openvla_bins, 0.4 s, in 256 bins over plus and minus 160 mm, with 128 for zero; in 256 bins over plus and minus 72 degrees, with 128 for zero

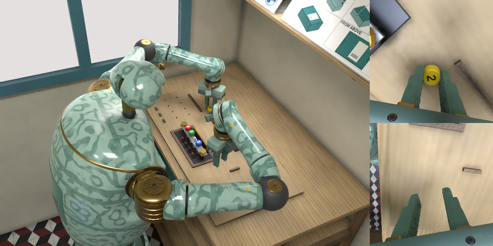R 123 129 1312, -3 76 65, 70 -45 55, 32. L 114 -70 1681, -2 76 65, -88 -32 35, 22. Base. Camera 1080, 2 -76 -65

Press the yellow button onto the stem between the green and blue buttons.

128 128 128 128 128 128 75 118 133 87 127 169 163 1 128 128 128
